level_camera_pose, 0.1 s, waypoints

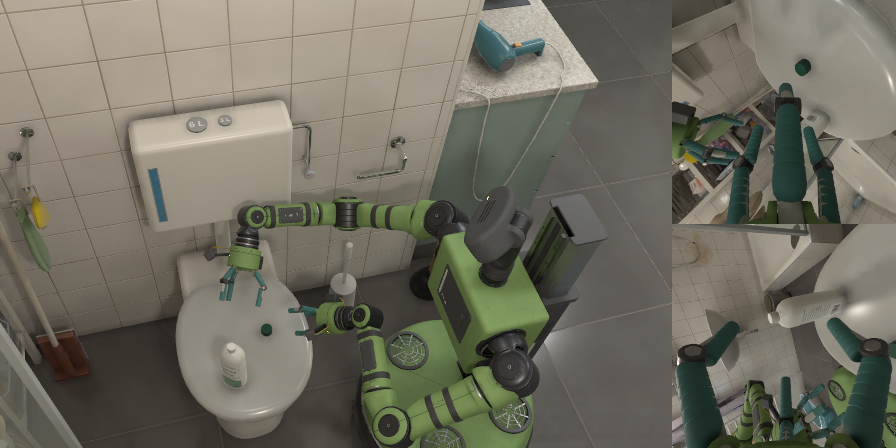R -149 1610 915, -14 50 -86, -43 75 50, 102. L 20 1690 918, -73 62 29, 57 79 -23, 62. Camera 1846, 6 80 59, 100 -7 0
R463902479486550414457575550102 L505923480427562529557579477062

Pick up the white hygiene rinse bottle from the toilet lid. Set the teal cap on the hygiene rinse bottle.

R463912479 L505932480
